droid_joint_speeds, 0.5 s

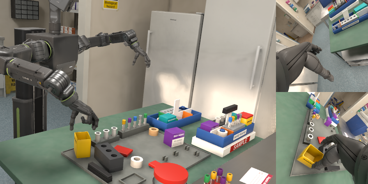R joints 106 82 -113 79 122 -56 -51, 497 -492 119, 0 0 -100, 80 60 0, 69, tips 13 -2 105, 20 80 106, 5 80 106, -8 33 55, -18 33 50. L joints 132 87 -117 122 78 -72 37, 456 358 230, 0 0 -100, -100 0 0, 81, tips 13 10 103, 18 -89 104, 3 -90 105, -11 -90 102, -24 -88 86. Torso joints 724. Base. Camera 963 -1404 552, -27 93 -27, 95 30 9

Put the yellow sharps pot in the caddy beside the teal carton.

[-0.18, -0.05, -0.02, -0.06, 0.14, 0.14, -0.18, 0.24, 0.000, 0.010, 0.000, 0.000, -0.006, 0.000, 0.000, -0.009, 0.000, 0.000, 0.000, 0.000, 0.000, 0.000, 0.000, 0.00, 0.00, 0.00, 0.00, 0.00, 0.00, 0.00, 0.00, 0.000, 0.000, 0.000, 0.000, 0.000, 0.000, 0.000, 0.000, 0.000, 0.000, 0.000, 0.000, 0.000, 0.000, 0.000, 0.000, 0.000, 0.000, 0.000]
